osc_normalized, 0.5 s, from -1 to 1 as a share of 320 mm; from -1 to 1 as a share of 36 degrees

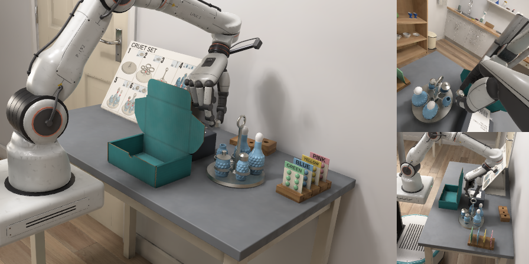R 530 -175 959, 2 -21 -98, -99 -14 1, 10, tips 21 45 176, 22 89 178, 10 64 88, -14 61 79, -31 59 72. Base. Camera -476 -986 1388, 71 62 -35, 68 -73 8

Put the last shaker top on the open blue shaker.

[0.012, -0.001, -0.121, -0.003, -0.001, -0.015, 1.00, 0.000, 0.000, 0.000, 0.000, 0.000, 0.000, 0.000, 0.000, 0.000, 0.000, 0.000, 0.000, 0.000, 0.000, 0.000, 0.000, 0.000, 0.000]
